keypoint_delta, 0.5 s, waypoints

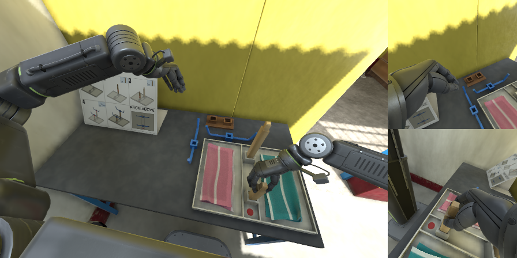R 211 483 153, -8 91 -41, -98 0 20, 20, tips 13 23 105, 18 54 106, 4 55 105, -10 48 102, -23 49 92. L -41 283 409, 42 90 -7, -17 0 -99, 0, tips 13 -37 105, 18 -45 106, 4 -42 105, -11 -42 102, -23 -44 92. Base. Camera 609, 0 77 64, 100 0 0

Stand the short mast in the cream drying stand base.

R501487505514501498485501504t500492500i500509500m500509500r500513500l500510500 L500500500501500500501500500t501497499i500502500m500502499r500500500l500500500 B500500500
